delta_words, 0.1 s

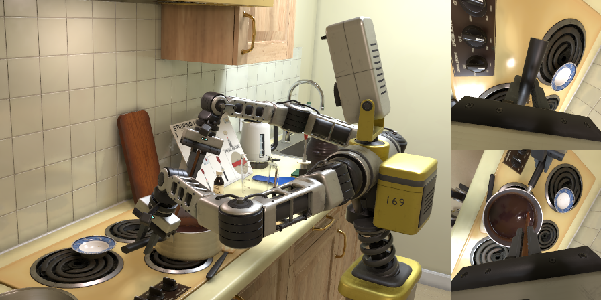R -80 440 1429, -28 94 -18, -93 -31 -18, 9. L -186 581 1246, -37 91 19, -77 -41 48, 23. Base. Camera 673, 1 25 97, 100 -4 0

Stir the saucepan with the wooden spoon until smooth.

R right 26 up 3 away 2 ccw 1 tipright 2 close 9 L right 0 tipaway 0 close 6 B500500500
